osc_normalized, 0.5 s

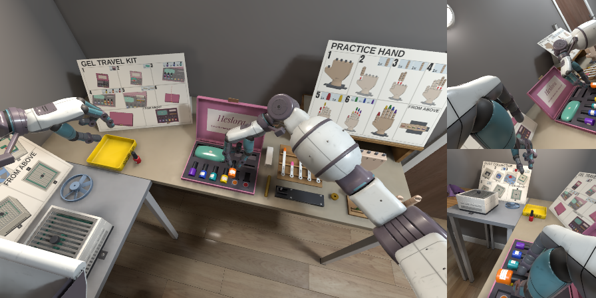R 526 68 91, -43 4 -90, 5 100 3, 0, tips 21 44 152, 24 74 154, 9 56 79. L 441 456 264, 35 -24 -91, -75 51 -42, 19, tips 21 -30 153, 23 -85 155, 8 -54 93. Base. Head 13 54. Camera 121 15 742, 57 13 -81, 22 -98 0

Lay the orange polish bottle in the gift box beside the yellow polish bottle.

[0.004, -0.085, -0.242, -0.017, 0.156, -0.040, 1.00, 0.010, 0.004, 0.000, 0.000, 0.000, 0.000, 0.000, 0.000, 0.000, 0.000, 0.000, 0.000, 0.000, 0.000, 0.000, 0.69, 0.000, 0.000, 0.000, 0.000, 0.000, 0.000, 0.000, 0.000, 0.000, 0.000, 0.000, 0.000, 0.000, 0.000]
